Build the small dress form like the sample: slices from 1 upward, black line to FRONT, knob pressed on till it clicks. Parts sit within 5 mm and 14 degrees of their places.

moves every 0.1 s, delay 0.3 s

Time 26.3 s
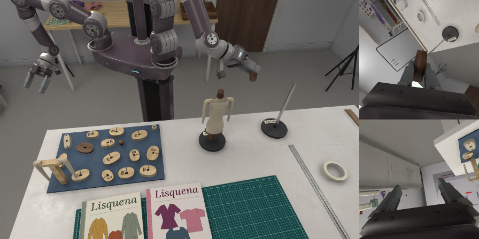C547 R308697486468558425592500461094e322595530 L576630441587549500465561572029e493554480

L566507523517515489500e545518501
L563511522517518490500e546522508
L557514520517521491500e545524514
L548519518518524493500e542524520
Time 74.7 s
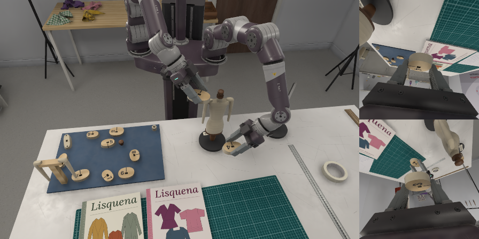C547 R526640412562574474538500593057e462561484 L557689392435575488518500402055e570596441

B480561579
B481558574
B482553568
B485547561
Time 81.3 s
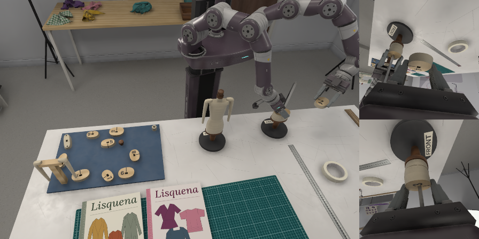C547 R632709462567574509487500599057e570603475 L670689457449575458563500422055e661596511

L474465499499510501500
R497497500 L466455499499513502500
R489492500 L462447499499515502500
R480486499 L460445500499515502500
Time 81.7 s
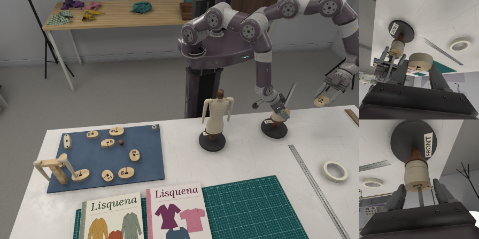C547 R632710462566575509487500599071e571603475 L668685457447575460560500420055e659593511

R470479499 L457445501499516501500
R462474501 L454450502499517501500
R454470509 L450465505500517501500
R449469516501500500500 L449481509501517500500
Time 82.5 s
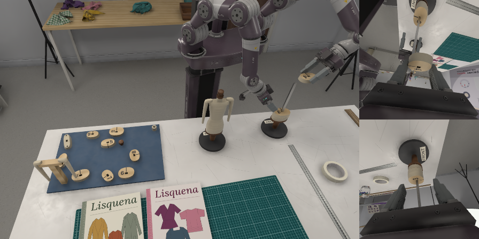C547 R611695464566575508488500599071e556587476 L634651458434573485522499402055e637571513

R488492506
hold
L499500501
hold
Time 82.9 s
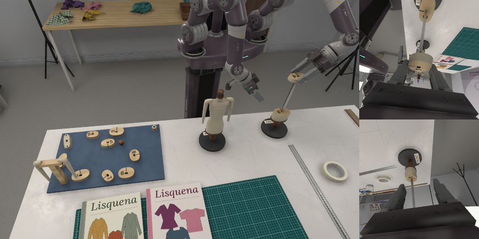C547 R595686470566574508488500599071e545576480 L627653460434575492512500401055e633570511

R497501502500500500497
R490508504502504501500 L499501502
R480517506506508502500 L500504503
R467529509510513505500 L500507503
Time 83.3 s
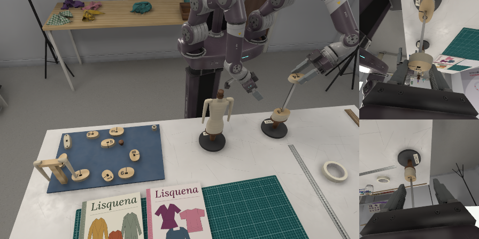C547 R595685470566575509488499599071e544575480 L627654460434575492512500401055e634570511

R456539510513518507500 L499508501
R449545509514522508500 L499509501
R445546506513525509500 L499511501
R441544501512528510500 L499516501
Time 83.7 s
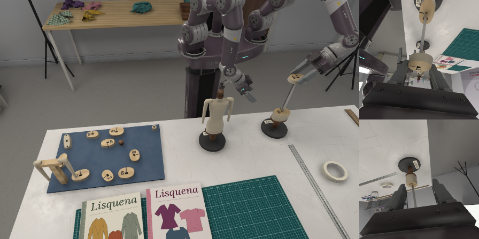C547 R587692472564576508498491600068e543579477 L627655461434574492512500401055e634571511

R439540495510530510500 L499522501
R439534489507531509500 L499532501
R438528484504532509500 L499541501
R437522480502532509500 L499547501499499499500
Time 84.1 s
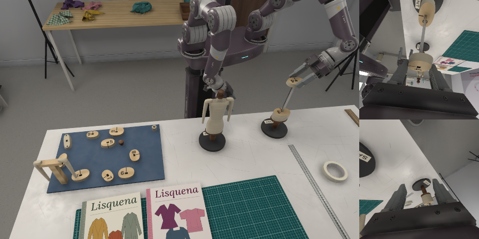C547 R565710474557582502534474591068e535594465 L627661461434574492512500401055e635573509

R435518477501533510500 L499547501
R433513475500533510500 L499547502
R431508474498533511500 L499547502
R429504473497533511500 L499545501
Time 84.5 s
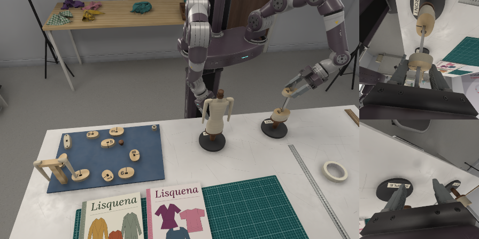C547 R541723468545588486572474564068e513604459 L627677460434574492512500401055e639582503

R428500473497532511500 L499540501
R427497474496532510500 L499529501
R426494475495532510500 L499517501500500500500
R426491476495532510500 L499507502
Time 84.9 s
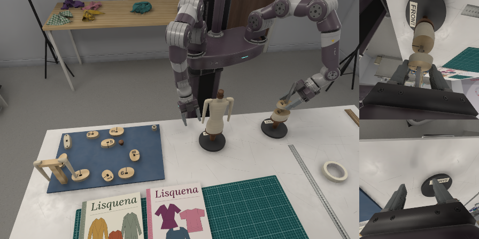C547 R513727458522592469596485525068e495606463 L627696461434575491513499401055e644595497

R426489476495531510500
R427488476494531510500
R427488477493532510500
R428489479493532509500
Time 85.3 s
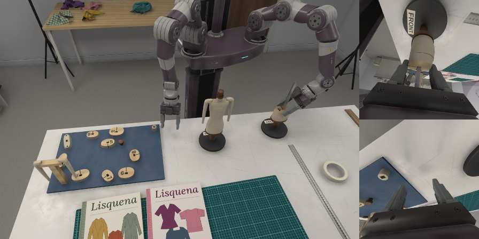C547 R484726448494592460598498481068e485603468 L627705461434575491513499401055e646602495

R427492480492532509500
R427496483492532508500
R428500486492532507500
R431507491492531507500
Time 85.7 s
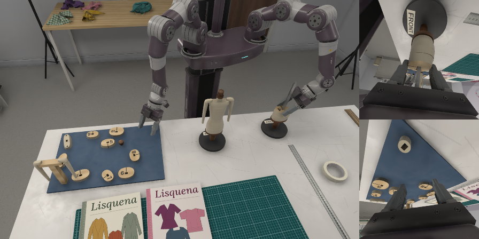C547 R454722438466586462580505441068e480604469 L627705461434575491513499401055e646602495

R437513496493529506500
R453515501495522504500
R470512503496515503500
R486506503
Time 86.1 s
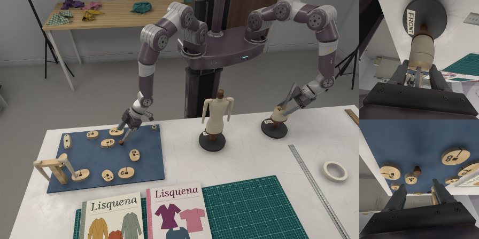C547 R425724433443578474546504411068e472613466 L627705461434575491513499401055e646602495

R495500501
hold
hold
hold
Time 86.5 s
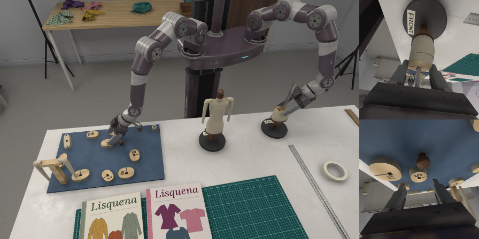C547 R411730433436575484524500403068e467623464 L627705461434575491513499401055e646602495

R500499500500501500500
R498503499 L499501501500500500514
R494510498
R490516497500500500495 L500500501
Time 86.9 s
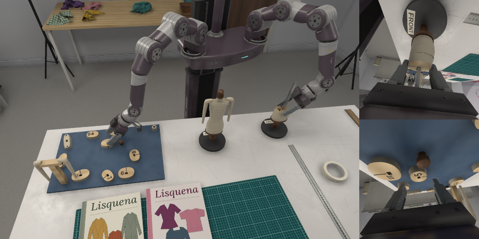C547 R410730433435574484524500403068e467623464 L627705461434575491513499401055e646602495

R488517497
R491513499500499500495 L505495502
R496505500 L512491503
R500500501499500500495 L520486504
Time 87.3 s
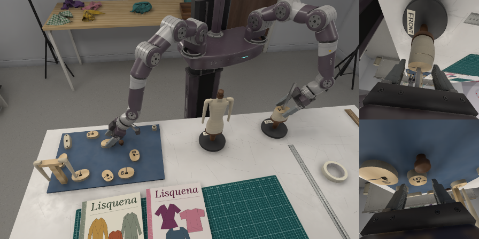C547 R407735432435575485523501403063e466628464 L627705460434575491513499401069e645602494

L526482504
R501498502500500500495 L532483505
R500498501 L536490505
R500499501500500501495 L540497506500500501500
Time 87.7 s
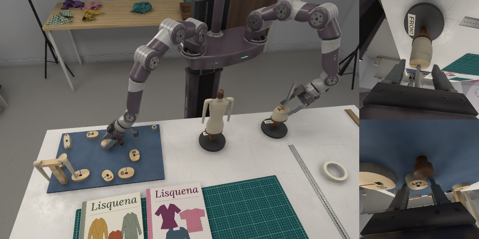C547 R406738431436575484524500403054e465633464 L632701461434575491513499401069e647601496

L545500506
L542501506
L531501506
L518501504
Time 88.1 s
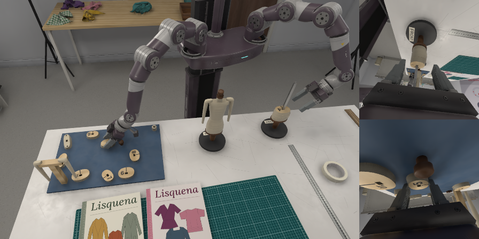C547 R405738431435574484524500403050e465633464 L648697463434574491513499401069e654602501

hold
R500493501 L501499501
R500481501
R502469500500498499500
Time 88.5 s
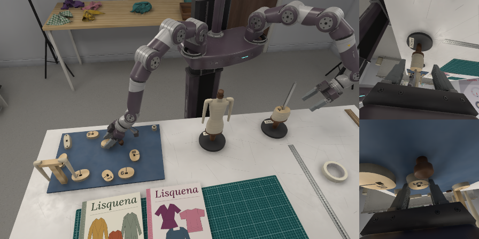C547 R406737431435574484524500403050e465633464 L659698465434574491513499401069e660608503

R506462499501496499500
R517457495501490500500
R531454490502483500500
R544454485502477499500
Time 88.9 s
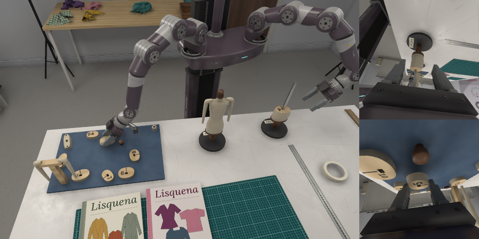C547 R406729431436575483526500403050e465626465 L659698465434574491513499401069e661608503

R553456483502475498500
R559460482502474498500
R561464482501474498500
R562465482500474497500
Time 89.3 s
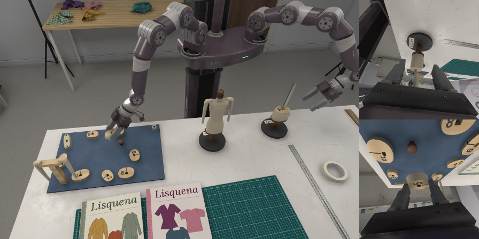C547 R420711426442576469549502413050e471607467 L659698465434574491513499401069e661608503

R563466482499474497500
R565466483498474497500
R565466484497474498500
R566466485497474498500
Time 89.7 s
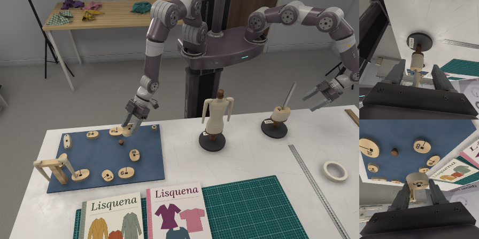C547 R445696419458577452577502436050e484591472 L659698465434574491513499401069e661608503

R566467485497474498500
R566467487497474499500
R566467489497474499500
R568468492496474499500
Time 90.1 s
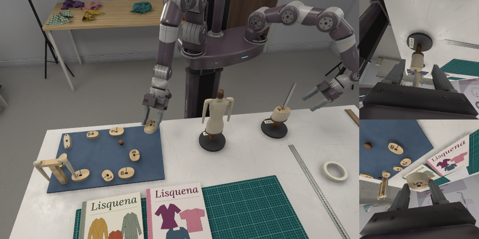C547 R471682412480576438594498467050e496579478 L659698465434574491513499401069e661608503

R569469495496474499500
R570470499497474500500
R570472502497474500500
R570474506497475500500
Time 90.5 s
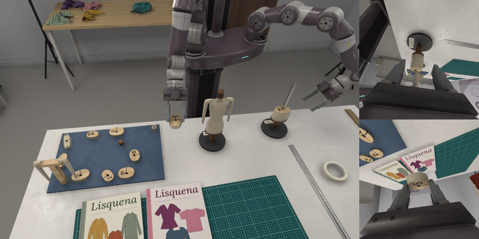C547 R499669408503573432600498502050e505569483 L659698465434574491513499401069e661608503

R570477511498475499500
R571479516499475499500
R570482519499475499500
R570484523499475499500
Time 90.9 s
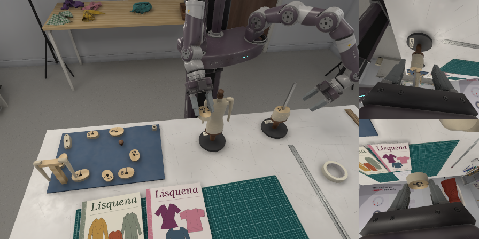C547 R527658409526571434593500536050e513562488 L659698465434574491513499401069e661608503

R569486527500476499500
R568487531500476499500
R566489533501476499500
R565491535501476499500
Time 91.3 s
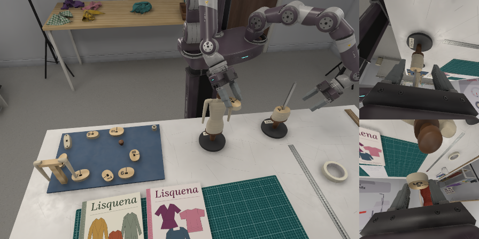C547 R555651417546570446576500565050e520558493 L659698465434574491513499401069e661608503

R564493537501477499500
R564494539501477499500
R562494540501477499500
R562497541501477500500
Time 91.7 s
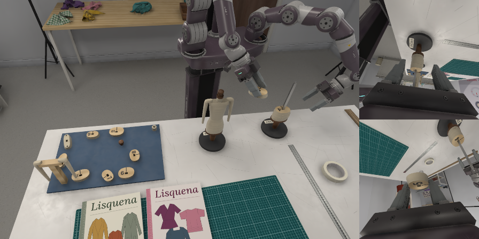C547 R582648431561571464551499586050e526556495 L659698465434574491513499401069e661608503

R561500541500477500500
R559505539500477501500
R555510536500477501500
R545515530499480502500
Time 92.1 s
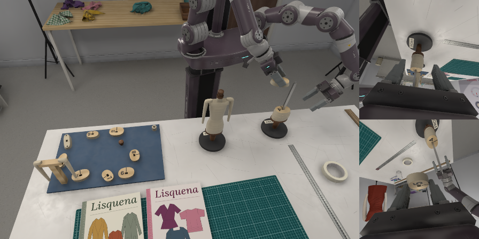C547 R608646446568572485522499597050e535557495 L659698465434574491513499401069e660608503

R532515521499485502500
R518512513500491501500
R507507506500496500500
hold
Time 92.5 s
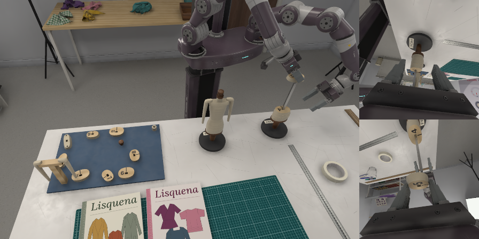C547 R629652460567574505493500600050e548563491 L659698465434574491513499401069e660608503

R498500501
hold
hold
hold
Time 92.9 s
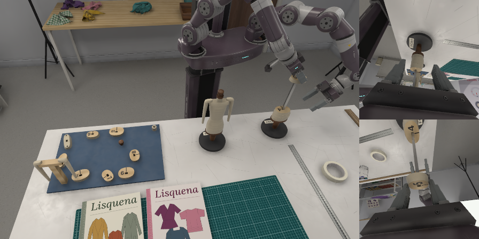C547 R632654462566574508488500599050e552566490 L659698465434574491513499401069e660607504

hold
R497500501
R496501501
R497504501
R498507501
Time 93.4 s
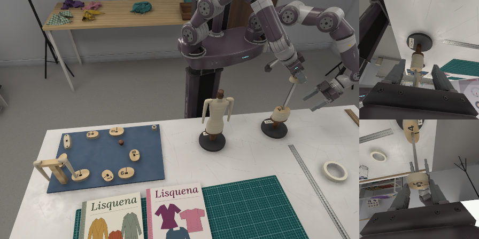C547 R633655462566574508488500599050e552566490 L659698465434574491513499401069e660608504

R499509501
R498510500
R498513500
R498517501
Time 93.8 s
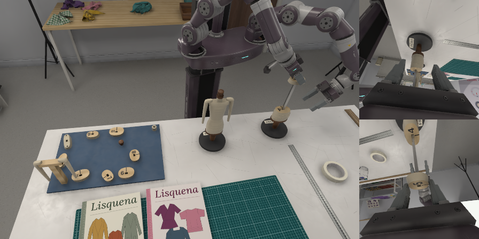C547 R632657462566574508488500599050e553567489 L659698465434574491513499401069e660607504

R499528501
R499538501
R499544500
R499545500
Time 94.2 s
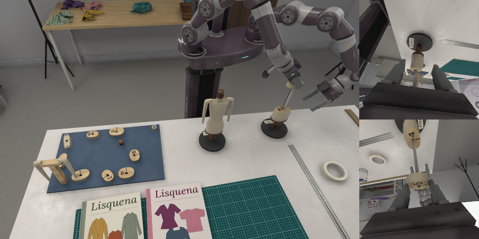C547 R632664462566574508488500599050e555569487 L659698465434574491513499401069e660607504

R499545500
R499544500
R499541500
R499536500
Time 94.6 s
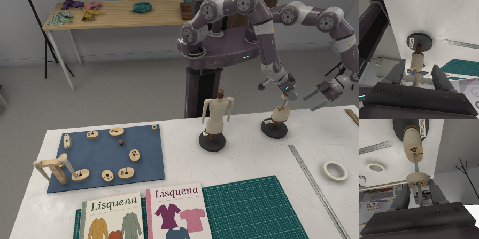C547 R632682462566574509487500599050e562580482 L659698465434574491513499401069e660608503

R499525500
R498515500
R498505501
hold
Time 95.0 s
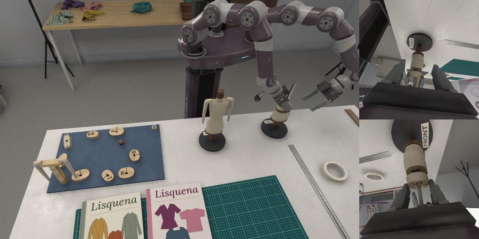C547 R632699462566574509487500599049e568593477 L659698465434574491513499401069e660608504

hold
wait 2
R498501501500500500514 L506493500499499501500
L514486499498498502500
L524478500497497502500
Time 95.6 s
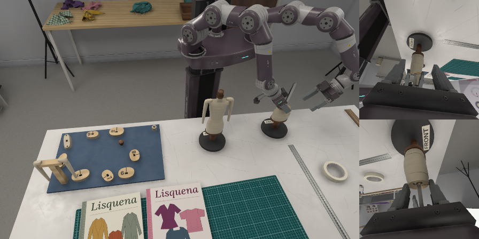C547 R632701462567574508488500599049e569596476 L659698465434574491513499401069e660608503

R498497501 L532472502497498502500
R489491500 L536470505500500500500
R480486499 L535472508502502498500
R471482499500499500500 L526478508503503497500
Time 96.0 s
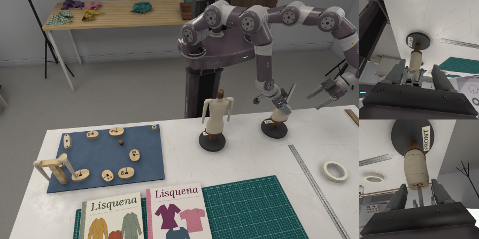C547 R632702462567574508488500599063e569596476 L665693464432573487515497401069e663608506

R467483504500496500500 L516485506
R465491520499490500500 L507492504502501499500
R464502538499483501500 L502496502
R467514552499478501500
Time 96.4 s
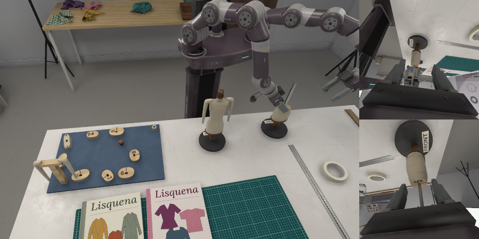C547 R625697461567574508487500599063e564591476 L680682467433574489514498401069e667610509

R470522559500475501500
R472527563501474501500
R472528563501474501500
R472527561501475500500
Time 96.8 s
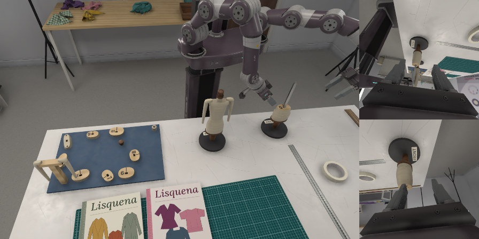C547 R611697474563574521467502594063e559587476 L682680468434574491513500401069e668612509

R473525556501477500500
R478519544501482500500
R484512530501488500500
R491506516501493500500
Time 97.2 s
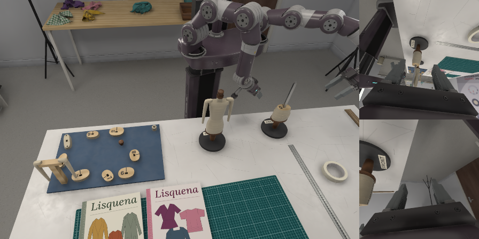C547 R601708499552575542436501577063e565596479 L682681468434574491513500401069e668612509

hold
hold
hold
hold
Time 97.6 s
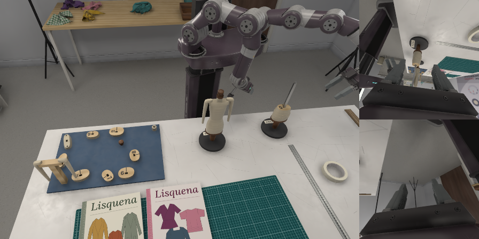C547 R594714512543574552423500564063e569602482 L682680468434574491513500401069e668612509

B500500494
B500500484
B500500472
B500500460
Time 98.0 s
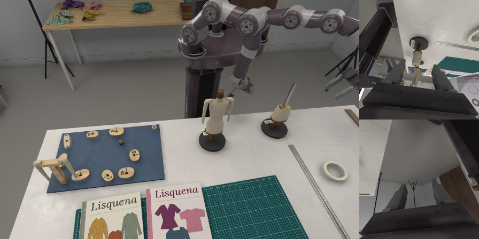C547 R594714512542574552422500563063e569602482 L682680468434574491513500401069e668612509

B500500450
B500500440
B500500432
B500500426
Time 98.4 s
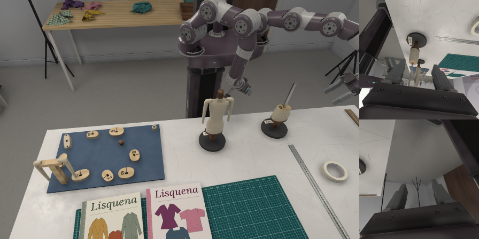C547 R591714509547574548429500570063e564602481 L674680456433574497504500400069e664612501

B500500421
B500500419
B500500418
B500500419
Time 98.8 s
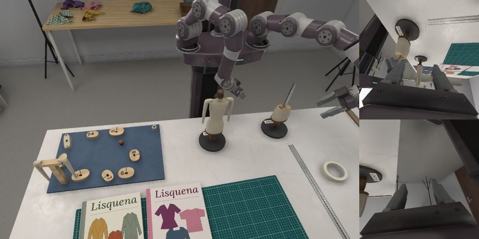C547 R582714502556574538444500583063e551602480 L653680435434574511484500401069e653612481

B500500422
B500500426
B500500432
B500500440
